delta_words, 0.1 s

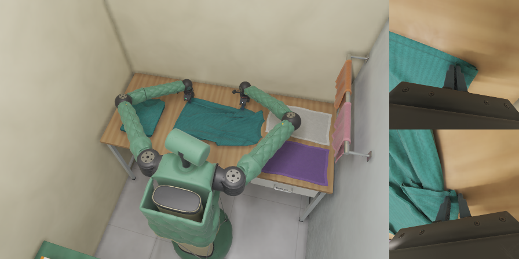R 205 1863 1367, -5 99 -16, 27 17 95, 19. L -218 1858 1457, 0 100 0, 28 0 96, 3. Base. Camera 2698, -8 84 54, 100 10 0

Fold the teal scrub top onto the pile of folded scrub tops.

R left 1 down 2 near 4 tipaway 0 close 6 L right 0 close 3 B500500500
